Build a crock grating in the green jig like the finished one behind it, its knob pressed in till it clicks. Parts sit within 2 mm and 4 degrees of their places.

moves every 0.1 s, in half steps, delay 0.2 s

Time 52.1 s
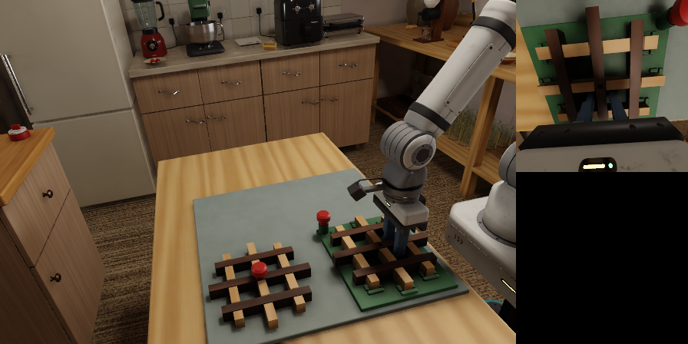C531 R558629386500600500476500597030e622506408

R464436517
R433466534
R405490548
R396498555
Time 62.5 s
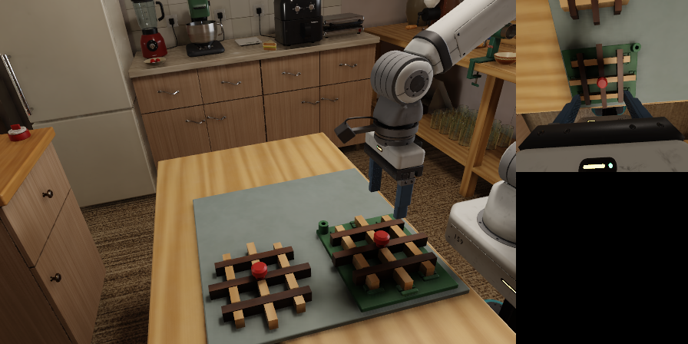C531 R552600385500600499476500597080e632505411

hold
hold
hold
hold
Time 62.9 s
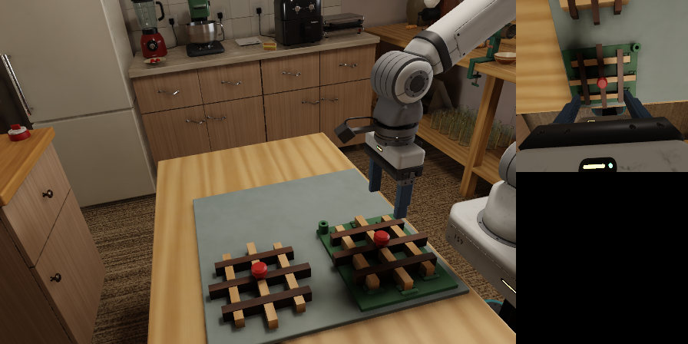C531 R552600385500600499476500597080e632505411

done
